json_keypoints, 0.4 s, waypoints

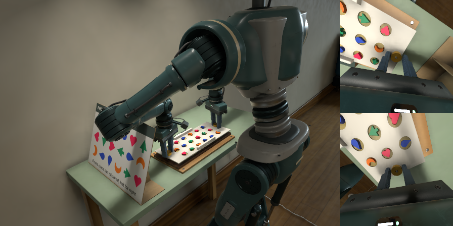R 313 -163 52, 1 0 -100, 96 -28 1, 31. L 321 163 57, 0 0 -100, -20 98 0, 34. Base. Camera -374 764 628, 68 -62 -40, -70 -71 -9
{"right": {"points": [311.8, -162.0, 172.1, 287.8, -155.3, 52.0, 337.2, -169.8, 52.3]}, "left": {"points": [321.2, 162.8, 176.6, 315.9, 189.8, 56.7, 326.6, 136.5, 56.5]}, "base": [0.0, 0.0, 0.000]}

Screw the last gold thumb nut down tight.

{"right": {"points": [312.3, -162.1, 172.2, 297.2, -157.9, 52.1, 328.7, -167.2, 52.3]}, "left": {"points": [321.0, 162.7, 176.6, 318.0, 179.1, 56.7, 324.4, 146.8, 56.6]}, "base": [-0.6, 0.2, 0.000]}
